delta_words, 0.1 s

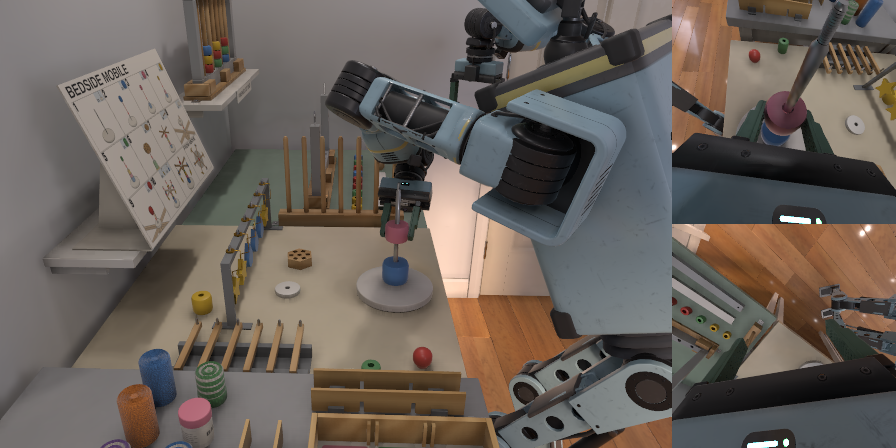R 357 331 1376, 0 100 0, 76 0 -65, 110. L 125 506 1012, -24 60 -76, -95 0 30, 48. Base. Camera 653, 0 43 90, 100 1 0

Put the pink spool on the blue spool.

R right 0 L down 31 tipaway 0 close 2 B500500500
